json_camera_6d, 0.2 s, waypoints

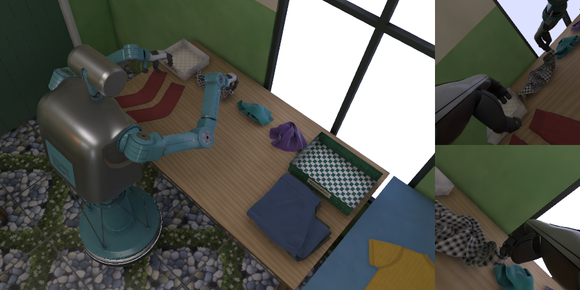R 62 -280 1945, 9 47 88, 67 -68 29, 0, tips 13 61 115, 21 45 120, 3 55 123. L -260 -382 1923, 18 43 89, -77 62 -15, 45, tips 15 -17 124, 21 -77 125, 4 -77 125. Base. Camera 1538, 3 -58 -82
{"right": {"position": [0.062, -0.280, 1.945], "rotation": [-0.738, -0.561, 0.375, 0.668, -0.685, 0.291], "gripper": 0.000, "thumb": [0.013, 0.061, 0.115], "index": [0.021, 0.045, 0.120], "middle": [0.003, 0.055, 0.123]}, "left": {"position": [-0.260, -0.382, 1.923], "rotation": [0.612, 0.656, -0.442, -0.770, 0.621, -0.145], "gripper": 0.045, "thumb": [0.015, -0.017, 0.124], "index": [0.021, -0.077, 0.125], "middle": [0.004, -0.077, 0.125]}, "base": [0.000, 0.000, 0.000]}

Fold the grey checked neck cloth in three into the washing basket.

{"right": {"position": [0.061, -0.280, 1.945], "rotation": [-0.738, -0.561, 0.375, 0.669, -0.683, 0.293], "gripper": 0.000, "thumb": [0.019, 0.073, 0.107], "index": [0.019, 0.033, 0.113], "middle": [0.005, 0.046, 0.119]}, "left": {"position": [-0.260, -0.382, 1.923], "rotation": [0.613, 0.656, -0.441, -0.770, 0.621, -0.145], "gripper": 0.045, "thumb": [0.015, -0.017, 0.124], "index": [0.022, -0.076, 0.125], "middle": [0.004, -0.077, 0.125]}, "base": [0.000, 0.000, 0.000]}
